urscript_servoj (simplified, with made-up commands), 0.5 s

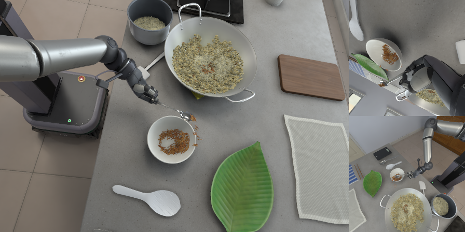R joints 109 54 41 113 22 62 121, 567 -276 120, 90 -43 3, 7 7 -100, 0, tips 15 32 90, 16 42 91, 5 38 52, -8 37 47. Torso joints 818. Camera 548 -543 682, 11 37 -92, 98 9 15
servoj([1.9089, 0.9402, 0.7155, 1.9789, 0.3888, 1.0779, 2.1055])
rq_move(255)
set_thumb([0.015, 0.032, 0.090])
set_index([0.016, 0.042, 0.091])
set_middle([0.005, 0.038, 0.052])
set_ring([-0.008, 0.037, 0.047])
set_torso([0.818])

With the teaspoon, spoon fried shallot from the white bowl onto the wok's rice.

servoj([1.9955, 0.8352, 0.7417, 2.0206, 0.5006, 0.9643, 1.9057])
set_thumb([0.017, 0.039, 0.087])
set_index([0.018, 0.035, 0.087])
set_ring([-0.008, 0.036, 0.047])
